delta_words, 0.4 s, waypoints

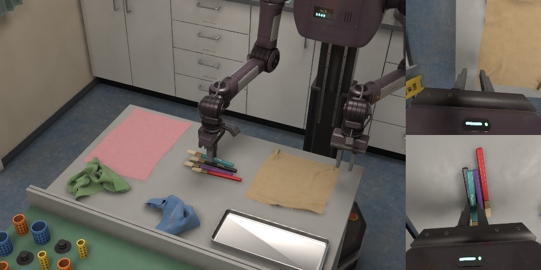R 16 1180 1374, 0 100 0, -45 0 -89, 15. L 450 1157 1295, -4 99 -10, -91 0 42, 30. Base. Camera 2069, -1 62 78, 100 1 0

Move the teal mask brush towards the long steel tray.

R right 137 up 19 near 60 ccw 1 close 4 L right 1 B500500500
